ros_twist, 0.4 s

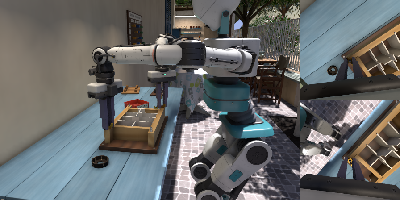R 365 105 88, 0 0 -100, 90 44 0, 18. L 568 370 87, 0 0 -100, -56 -83 0, 18. Base. Camera 365 1161 403, 5 -96 -26, -100 -5 -1

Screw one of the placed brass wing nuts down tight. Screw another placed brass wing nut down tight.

right_twist: {linear: {x: -0.001, y: 0.000, z: 0.000}, angular: {x: 0.00, y: 0.00, z: 0.01}}
right_gripper: {position: 0.036}
left_twist: {linear: {x: 0.000, y: 0.000, z: 0.000}, angular: {x: 0.00, y: 0.00, z: -0.01}}
left_gripper: {position: 0.036}
cmd_vel: {linear: {x: 0.000, y: 0.000}, angular: {z: 0.000}}
